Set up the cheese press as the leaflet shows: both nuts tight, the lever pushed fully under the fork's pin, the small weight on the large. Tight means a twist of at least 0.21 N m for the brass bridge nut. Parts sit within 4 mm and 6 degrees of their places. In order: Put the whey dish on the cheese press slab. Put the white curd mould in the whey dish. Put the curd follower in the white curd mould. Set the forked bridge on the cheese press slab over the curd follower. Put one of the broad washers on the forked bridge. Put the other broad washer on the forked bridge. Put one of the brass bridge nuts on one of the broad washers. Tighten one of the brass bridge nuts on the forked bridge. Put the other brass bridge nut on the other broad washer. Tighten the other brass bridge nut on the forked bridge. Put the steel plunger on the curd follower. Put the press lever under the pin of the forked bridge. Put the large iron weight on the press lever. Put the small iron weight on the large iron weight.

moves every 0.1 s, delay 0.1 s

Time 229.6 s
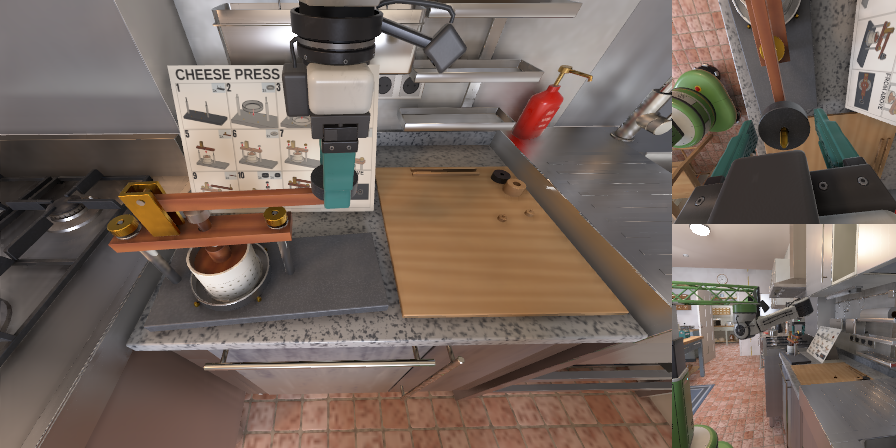C548 R499546312498600499489500599070e585498299 E486548

R517471504500505500486
R529477509501507500500e521488485
R537489512501510500500e529494483
R544503515500512500500e535503483
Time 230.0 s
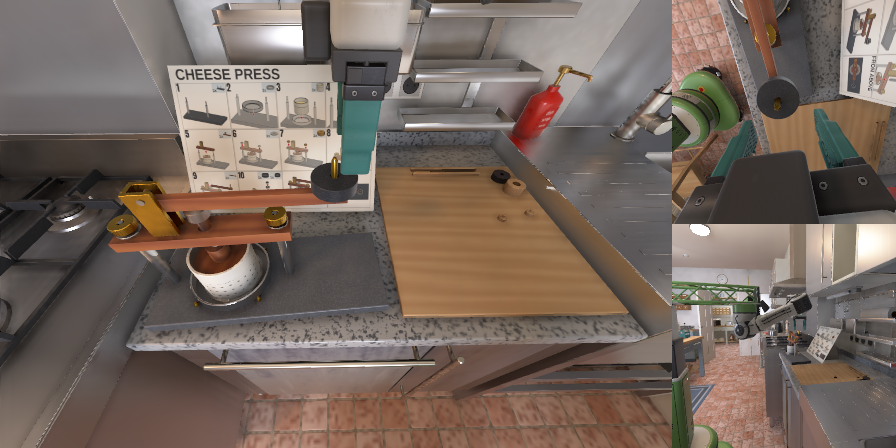C548 R508536315498600500498499600062e593493294 E486548

R547513517500513500500
R547519519500513500500
R546521519501513500500
R545522520501513500500e529514483
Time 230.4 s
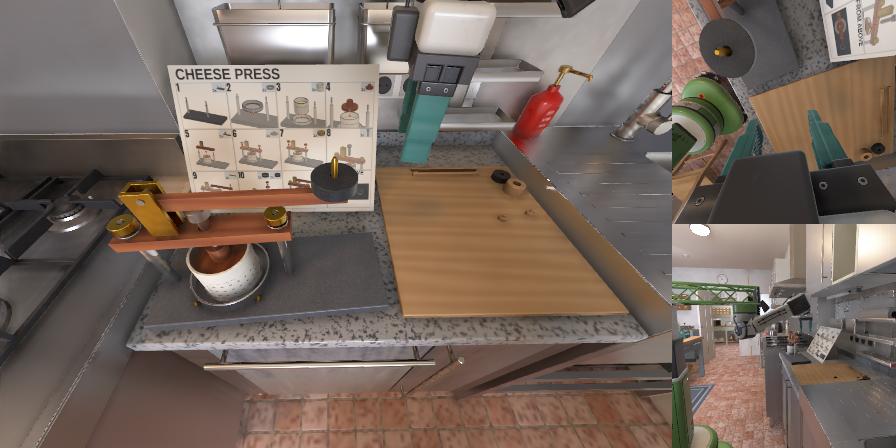C548 R527541322497600501517499599056e608500287 E486548

R544523521500514500500e526513483
R543522522500514500500e523515485
R543522523501513500500e520516487
R543522524501513500500e518516488
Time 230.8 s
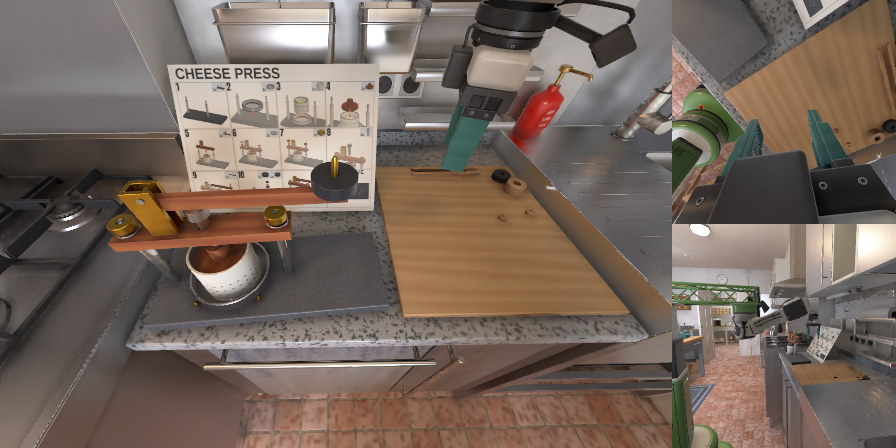C548 R546551332497600502536499593056e618506281 E486548

R542523525501513500500e515516490
R541523526501513500500e512516492
R541522527501513500500e509514494
R540522529501513501500e507515496
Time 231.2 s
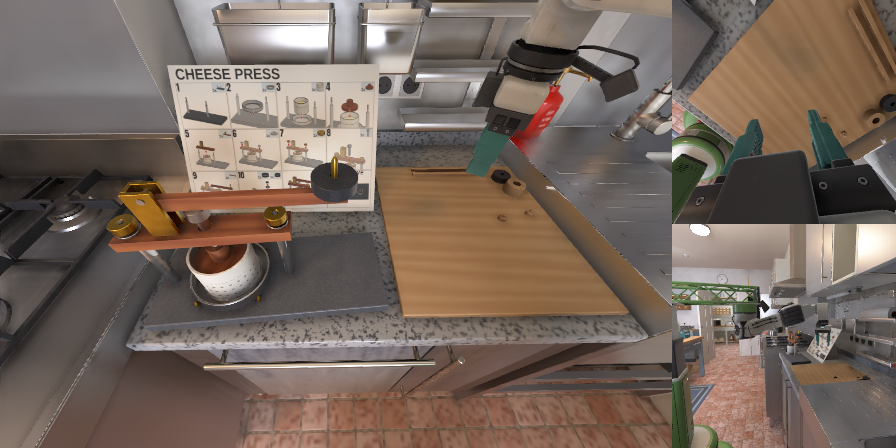C548 R563561343497600503553499585056e623512277 E486548

R539522530501513501500e503516501
R538522530500513500500e500514503
R538522531500513500500e497514506
R537522532501513500500e495514508
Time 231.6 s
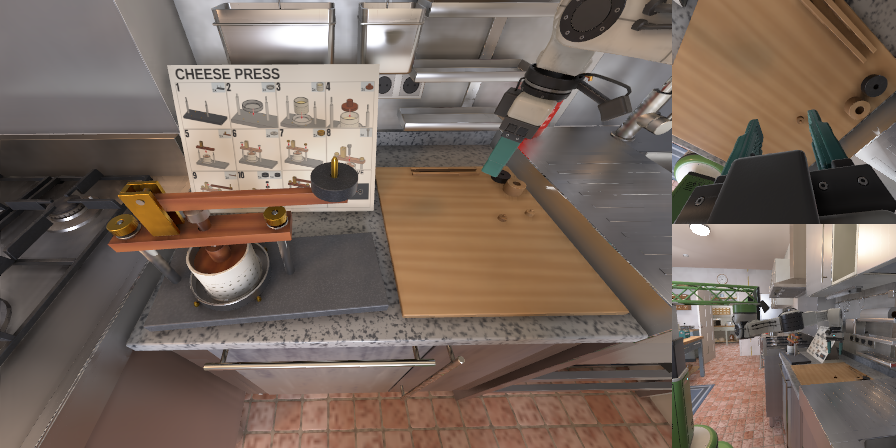C548 R580570355497600504568499573056e624519279 E486548

R536522533501513500500e492515511
R534521535501513500500e487513515
R534522535501513501500e484514517
R532521535501513501500e479513521
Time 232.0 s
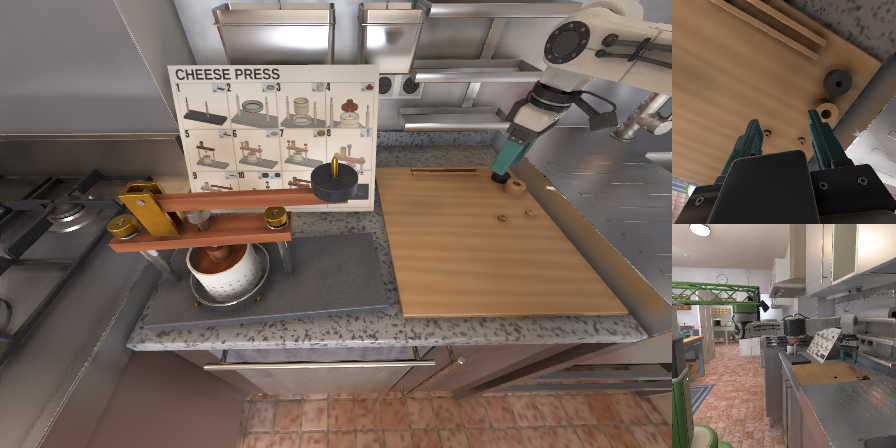C548 R595580370497600505581500558056e619525285 E486548

R529519533501512500500
R521514526501509500500
R513510517501506500500
R506503510
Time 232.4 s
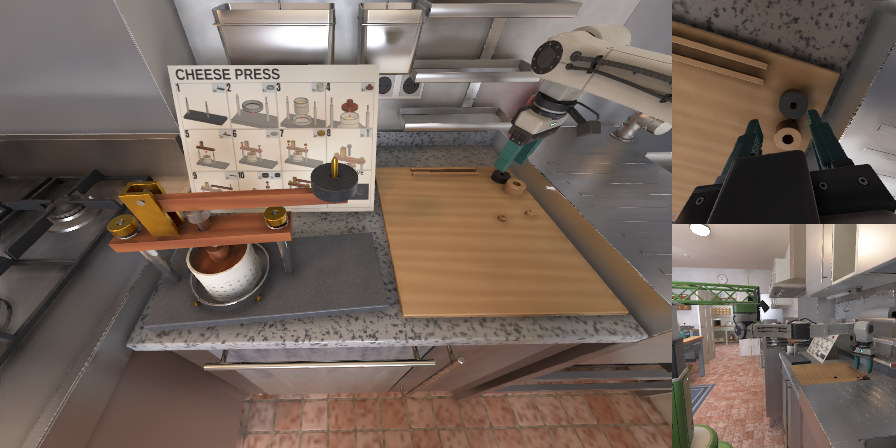C548 R606588382496600506589501545056e609529293 E486548

hold
hold
hold
R499504499
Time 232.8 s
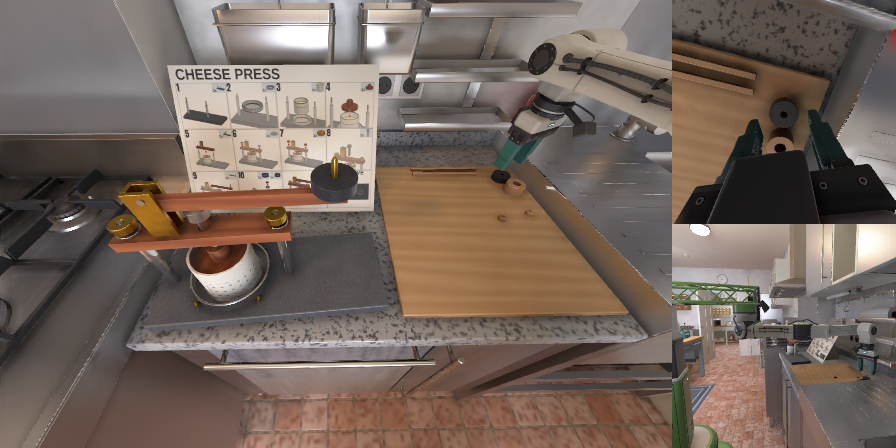C548 R607588383497600506590500544056e608530293 E486548

R499510499
R499517500
R499520500
R499518500
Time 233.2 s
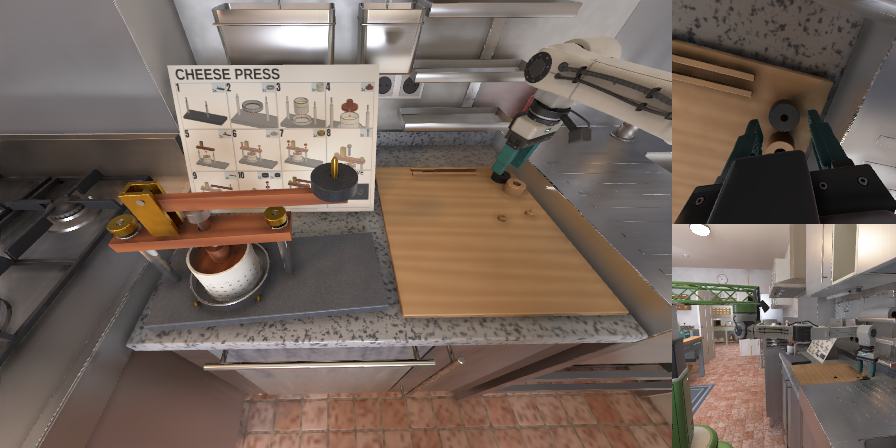C548 R607593383497600506590500544056e608533293 E486548

R500513500
R500507500
hold
hold
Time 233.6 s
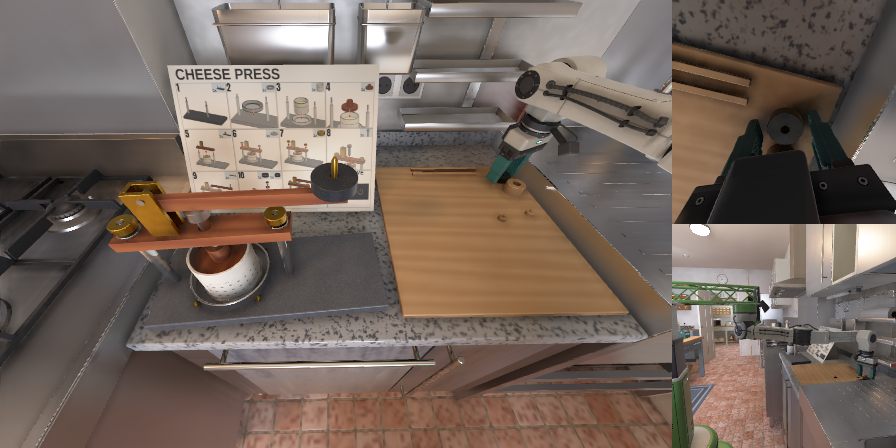C548 R607598383497600506590500544056e608536293 E486548

R500499500500500500473
hold
hold
hold
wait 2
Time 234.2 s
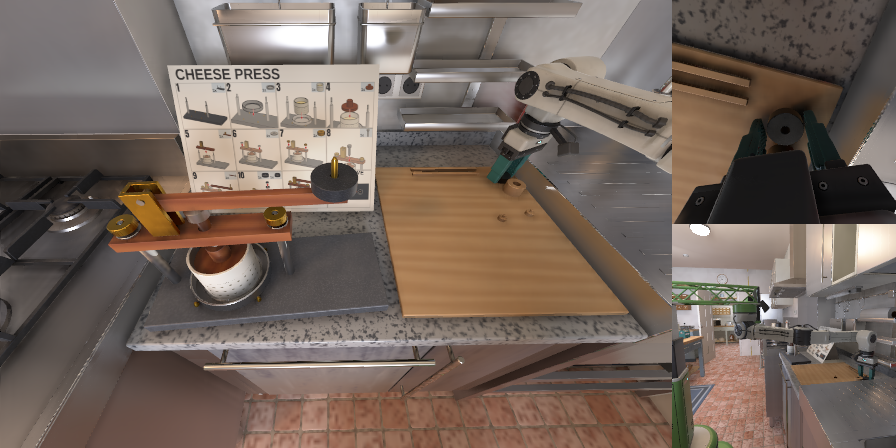C548 R607598383497600506590500544040e608535293 E486548

hold
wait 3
R500491499
R499481499e503488497
R496465497500499500500e506479497
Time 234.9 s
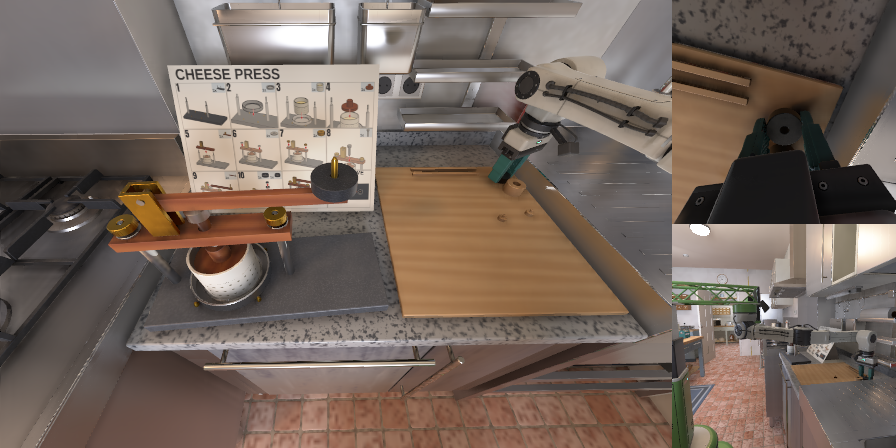C548 R607596383497600506590500544040e608533293 E486548

R491454494500497500500e507474496
R483450489500495500500e510472492
R476452484500494500500e512474489
R468459479500492501500e513477487
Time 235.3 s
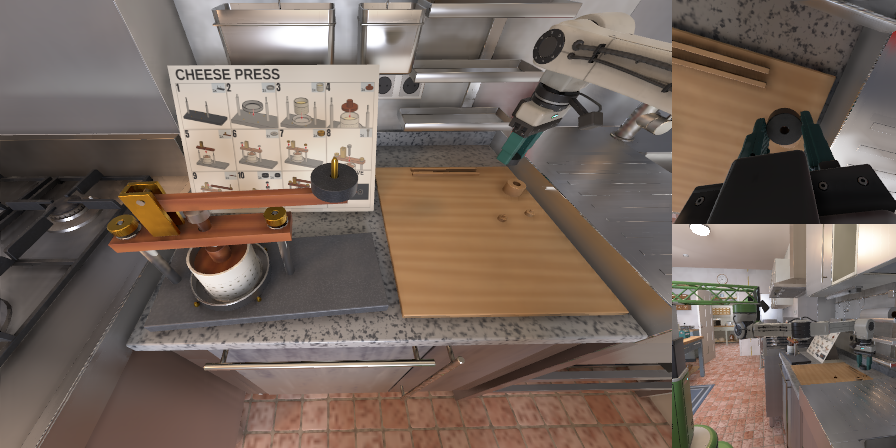C548 R602578380497600507587500548040e613522290 E486548

R463465475500491501500e512480488
R458472473499490500500e509485489
R455477472499489500500e507488490
R455480471500488501500e505487493
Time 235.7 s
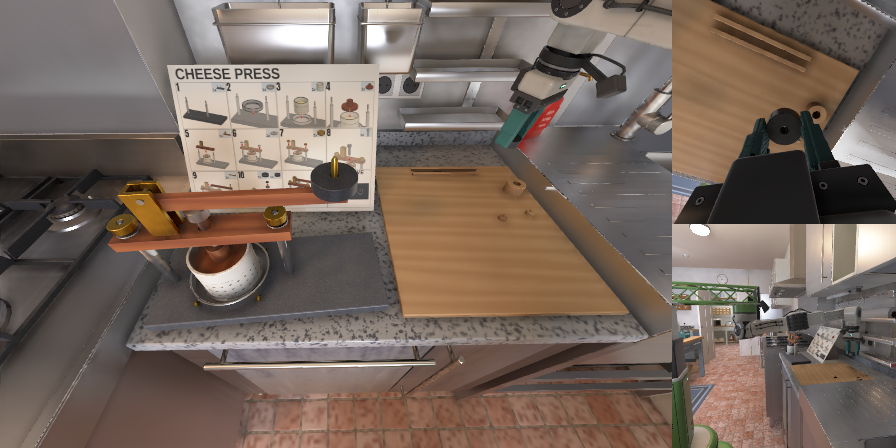C548 R586564369496600506580499560040e617515285 E486548

R454480471500488501500e502487495
R454480471499488501500e499488497
R454480471499489501500e497488499
R454480470500489501500e495488501
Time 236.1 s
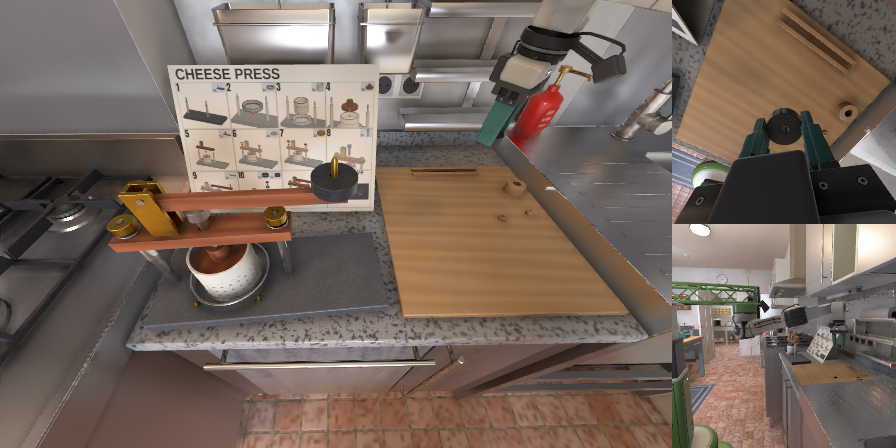C548 R567556357495600505569500573040e617510283 E486548

R454480471500488501500e492488504
R454480471500488501500e489487506
R454480471499489501500e487486507
R454480471500489500500e484487509
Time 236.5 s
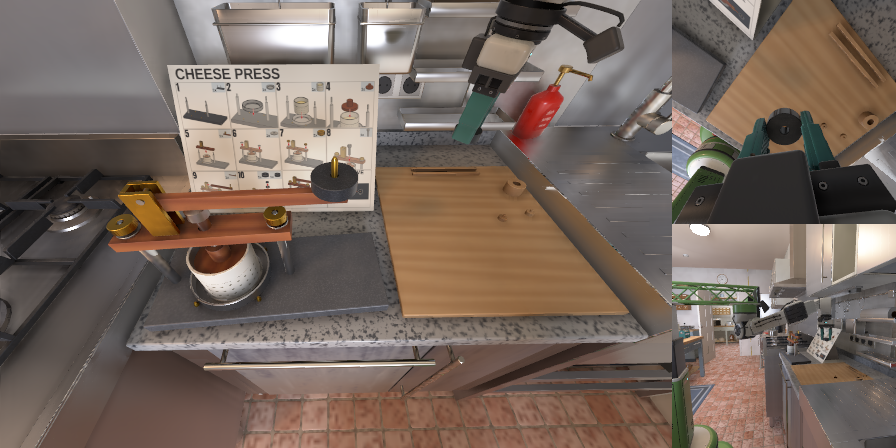C548 R548548344493600504556500583040e613504285 E486548

R454480471500488501500e483487509
R454480471500488501500e480486510
R455480471500489501500e478485510
R455480471500489500500e475485511
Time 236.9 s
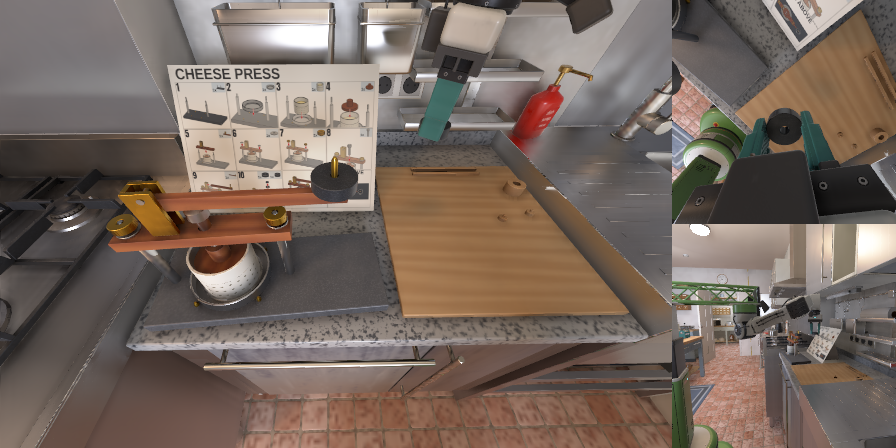C548 R529540332492600503541500591040e605498289 E486548

R455480471500489500500e473485511
R455480471500488501500e471485511
R456482471499488501500e470486510
R462490475500490500500
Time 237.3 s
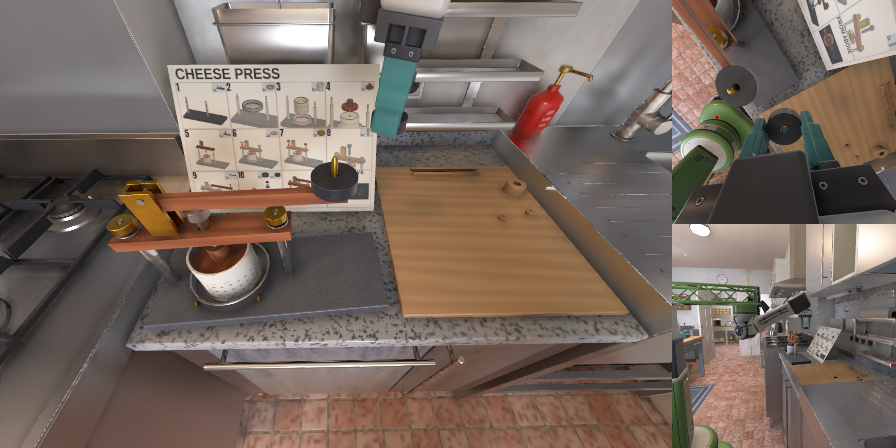C548 R510532319491600502525500597040e593492293 E486548

R470499480500493500500
R481508488500496501500
R491513494500498501500
R497510498
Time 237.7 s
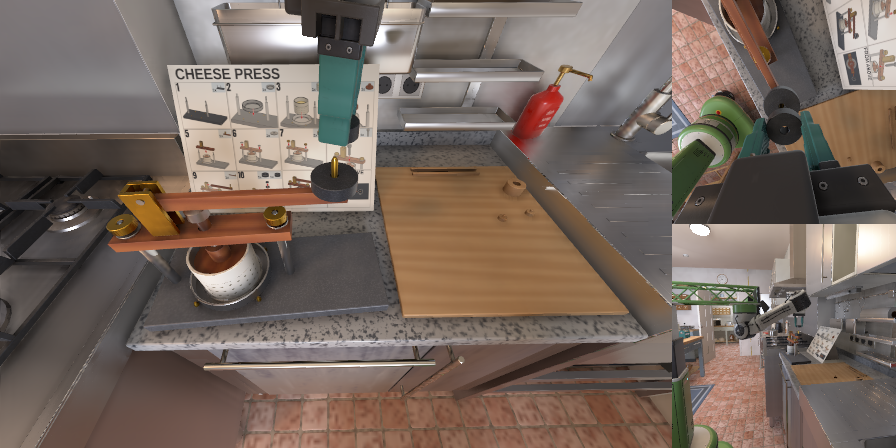C548 R499532312491600501516500599040e587492296 E486548

hold
hold
hold
R501502500
R502505500
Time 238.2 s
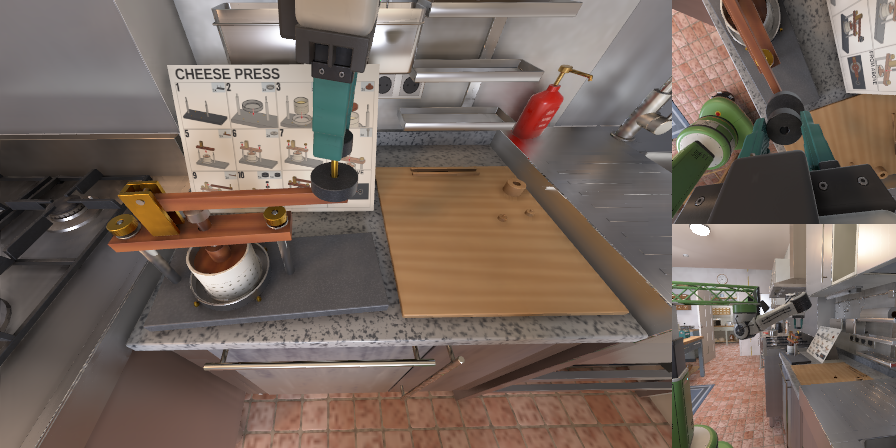C548 R498534312491600501516500599040e587493296 E486548

R501507500
R500508500499499500500
R500511499e501504501
R500514499500500500500e502504501
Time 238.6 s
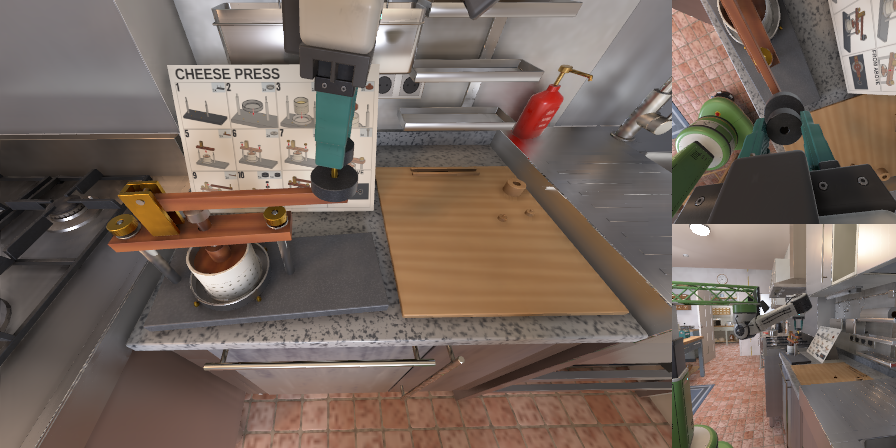C548 R499538312491600500515501599040e588495297 E486548

R500513500
R500510500
R500505500
hold
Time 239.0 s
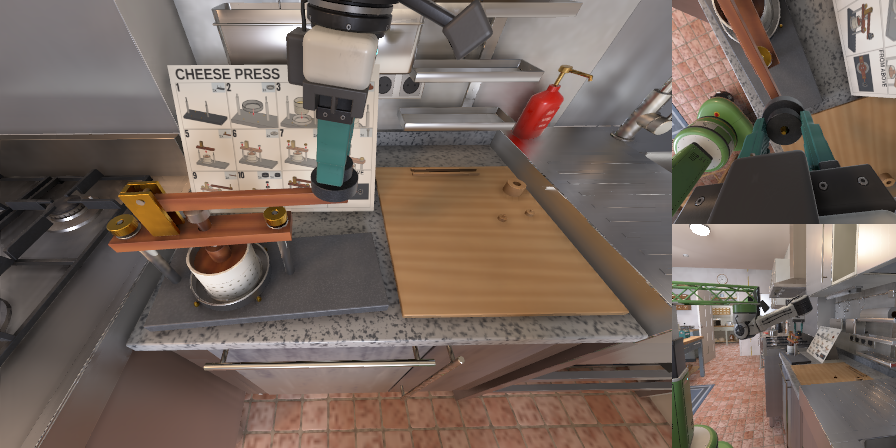C548 R499543312491600501515501599040e588497298 E486548

hold
R500500499500500500514
hold
hold
hold
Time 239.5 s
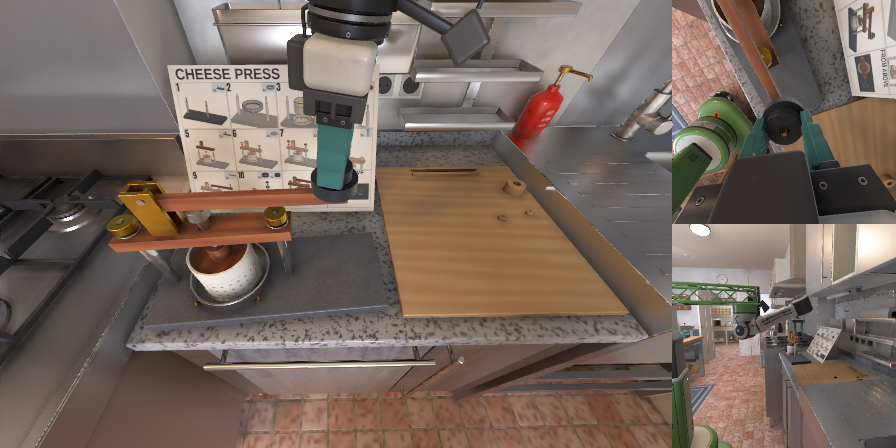C548 R499543311491600501516501599045e588497298 E486548

hold
hold
R500499500
R501493500
R501485499
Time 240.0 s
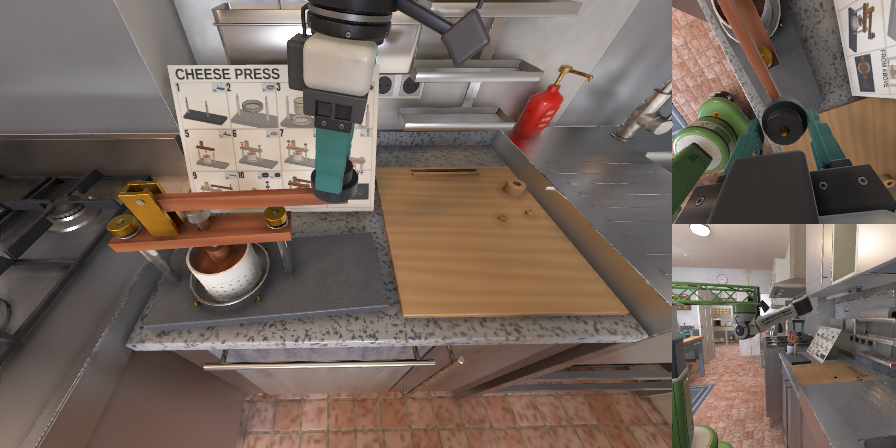C548 R499543311491600501515501599054e588497297 E486548

R504475496
R509468492e504482490
R516468486
R522473481
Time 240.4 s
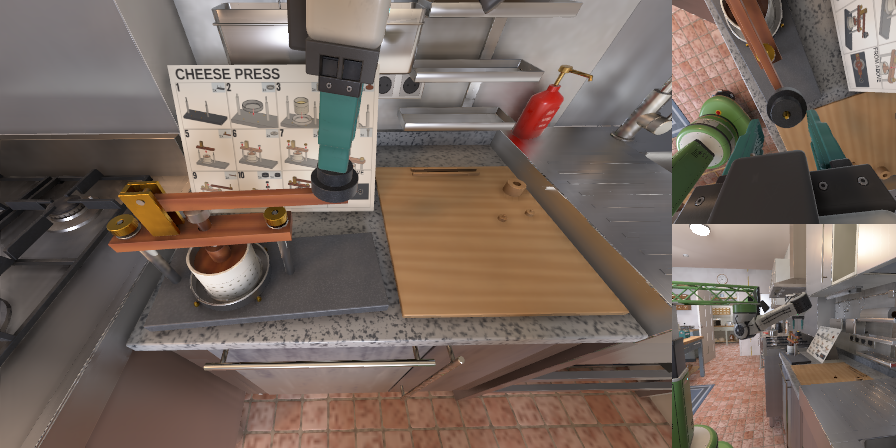C548 R501532309491600501515501599054e591491294 E486548

R526479478
R526483477
R520488482
R514492488
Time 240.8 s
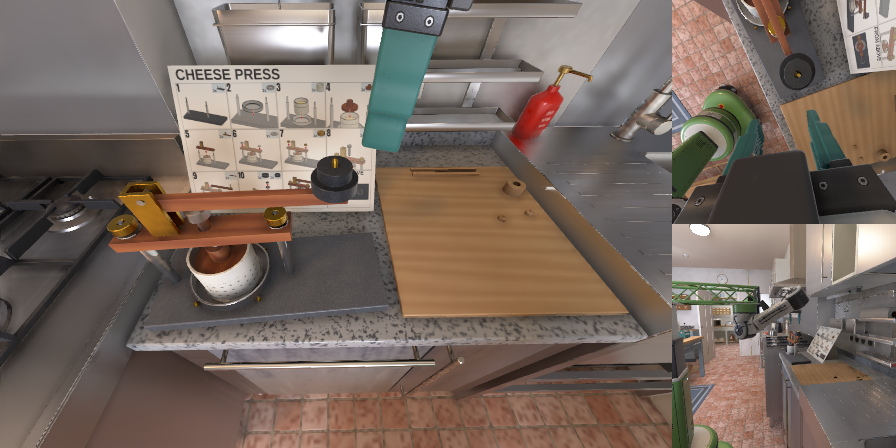C548 R512524300490600501516500599054e600488287 E486548

R507496494e506496493
hold
hold
hold
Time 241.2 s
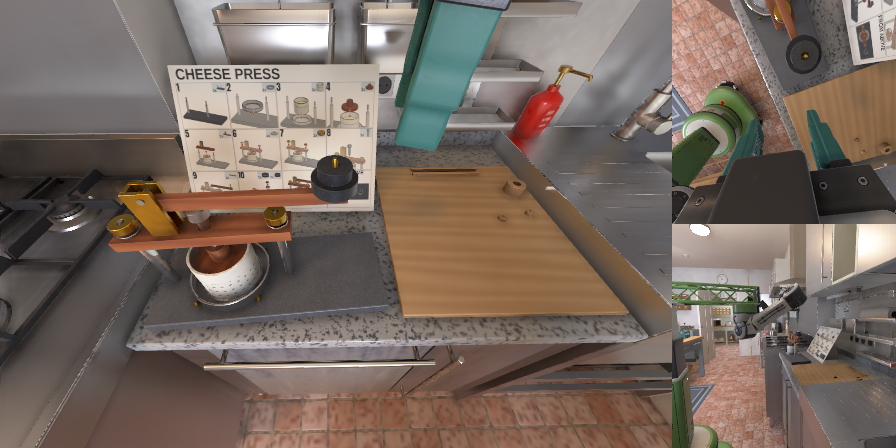C548 R514522298491600501516501599054e601487285 E486548

hold
hold
hold
hold
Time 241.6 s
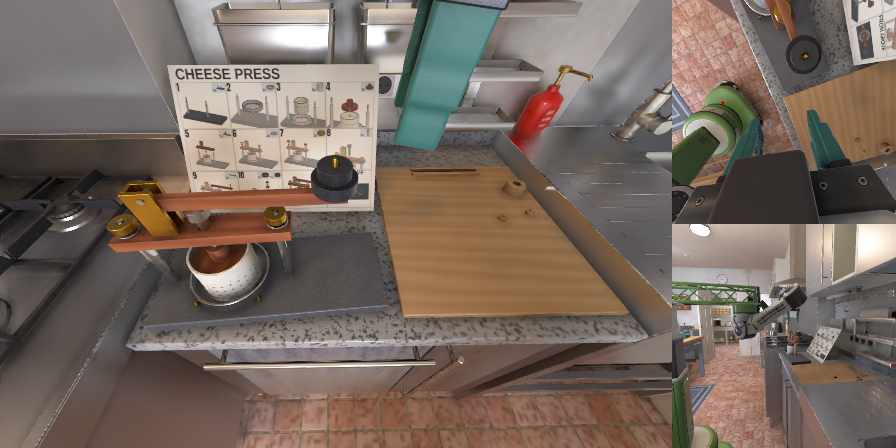C548 R514522298491600501516501599054e601487285 E486548

hold
hold
hold
hold
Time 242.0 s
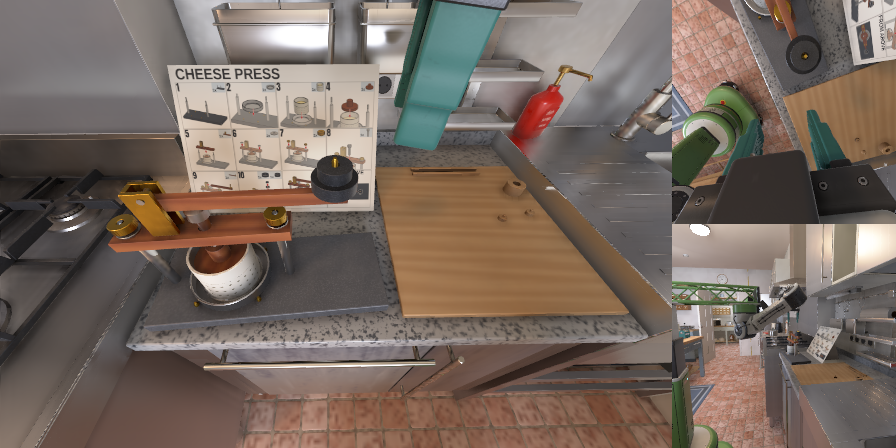C548 R514522298491600501516501599054e601487285 E486548

done
